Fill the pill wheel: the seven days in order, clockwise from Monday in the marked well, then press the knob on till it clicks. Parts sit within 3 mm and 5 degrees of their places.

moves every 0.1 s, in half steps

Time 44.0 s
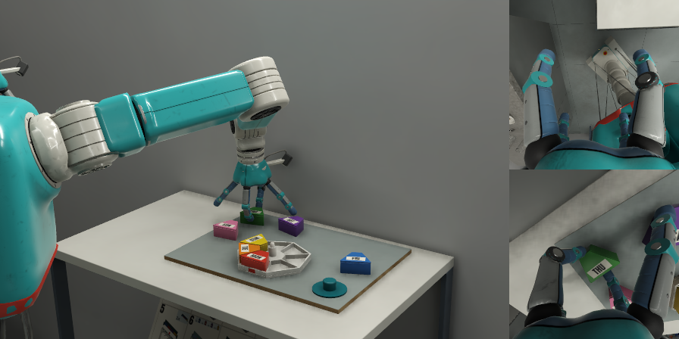C519 R497650626504599510463510408038t500476623i591500613m500527623r408500612e499565555 L369589590500600499600500509126t500573623i573500623m500427623r427500623e298549582

R501474498i495500504r505500504
R498460499i495500504r505500504
R498446499r505500504
R500444493500508500500i499500501r502500502
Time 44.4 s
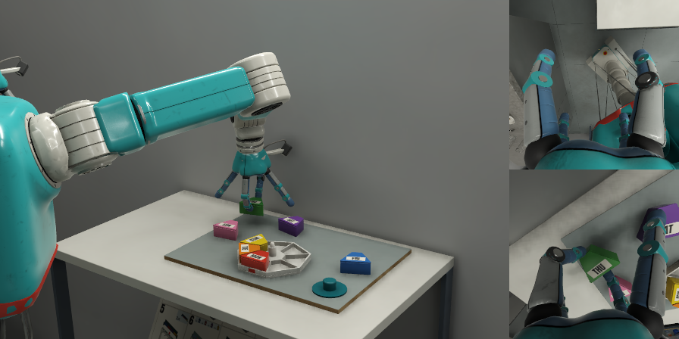C519 R497643626504599510463511408038t500476623i586500617m500527623r413500616e500562553 L369589590500600499600500509126t500573623i573500623m500427623r427500623e298549582

R503450485500524500500e503474482
R506468475500544500500
R508486466500566500500
R510496456500586500500
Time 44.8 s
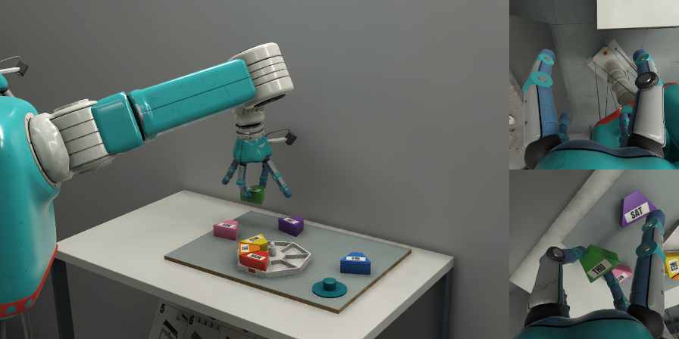C519 R498636622507599508436511424038t500476623i586500617m500527623r415500618e501558549 L369589590500600499600500509126t500573623i573500623m500427623r427500623e298549582

R511498448499598502500
R512498447499606502500
R512498447500608500500
R512498447500606500500
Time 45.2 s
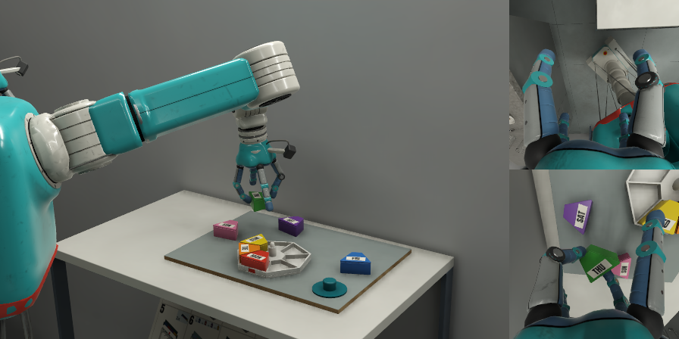C519 R500636612510599502402510481038t500476623i586500617m500527623r416500618e504557542 L369589590500600499600500509126t500573623i573500623m500427623r427500623e298549582

R512498447500606500500
R513498445500608500500
R513498445500608500500
R513498445499608502500
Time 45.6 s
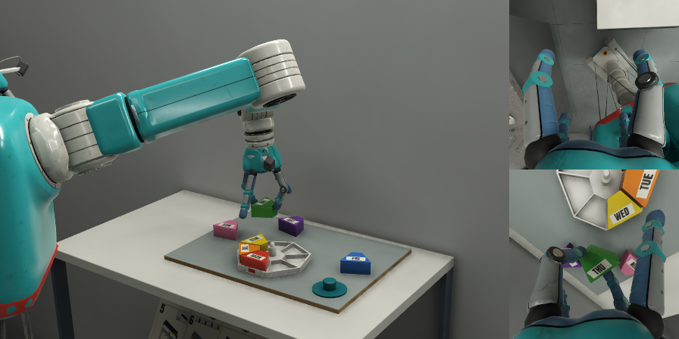C519 R504636598508599494425510565038t500476623i586500617m500527623r416500618e505555534 L369589590500600499600500509126t500573623i573500623m500427623r427500623e298549582

R514496448499606502500
R512498450500602500500
R510498453500594500500
R510500460500576500500
